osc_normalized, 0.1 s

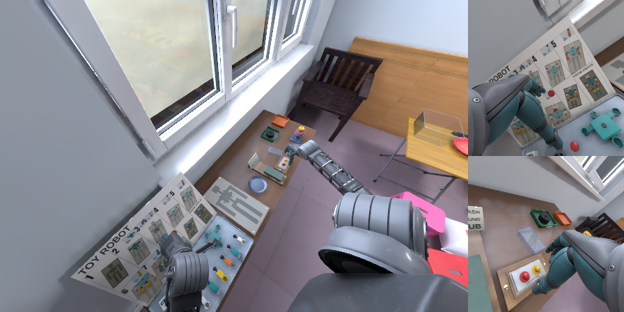R 250 -695 63, -1 1 -100, 58 -81 -1, 63, tips 15 3 126, 18 95 127, 4 66 117, -10 40 66. L 389 -17 179, 0 0 -100, -100 0 0, 96, tips 15 12 123, 21 -106 124, 4 -106 125, -13 -107 122. Base. Camera 202 -61 812, 34 -49 -80, -82 -57 0

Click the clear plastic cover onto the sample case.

[0.000, 0.000, 0.000, 0.000, 0.000, 0.000, -1.00, 0.000, 0.000, 0.000, 0.013, 0.013, -0.004, 0.010, -0.035, 0.004, 0.000, 0.000, 0.000, 0.000, 0.000, 0.000, 0.000, 0.000, 0.000, -1.00, 0.000, 0.000, 0.000, 0.000, 0.000, 0.000, 0.000, 0.000, 0.000, 0.000, 0.000, 0.000, 0.000, 0.000, 0.000]
